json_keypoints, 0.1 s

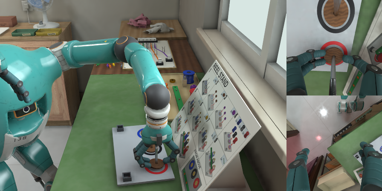R 379 -223 280, 0 0 -100, 0 100 0, 126, tips 0 -75 146, 12 74 147, -12 74 147. L 649 71 18, 0 0 -100, 75 66 0, 37, tips 0 27 129, 12 -27 130, -12 -27 130. Base. Camera 1009 -551 628, -49 74 -46, 84 54 -2
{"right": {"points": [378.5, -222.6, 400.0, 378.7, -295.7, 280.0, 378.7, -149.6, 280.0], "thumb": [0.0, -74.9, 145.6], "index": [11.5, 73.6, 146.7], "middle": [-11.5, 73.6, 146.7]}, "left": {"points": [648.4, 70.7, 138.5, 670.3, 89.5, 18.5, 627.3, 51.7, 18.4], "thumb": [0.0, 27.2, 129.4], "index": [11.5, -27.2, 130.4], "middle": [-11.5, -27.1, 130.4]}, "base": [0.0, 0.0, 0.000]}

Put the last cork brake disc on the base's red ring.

{"right": {"points": [378.5, -222.7, 400.0, 378.7, -295.8, 280.0, 378.6, -149.7, 280.0]}, "left": {"points": [648.3, 70.8, 139.3, 669.2, 88.5, 19.4, 628.3, 52.7, 19.3], "thumb": [0.0, 26.2, 128.9], "index": [11.5, -26.2, 130.4], "middle": [-11.5, -26.1, 130.4]}, "base": [-0.1, 0.0, 0.000]}
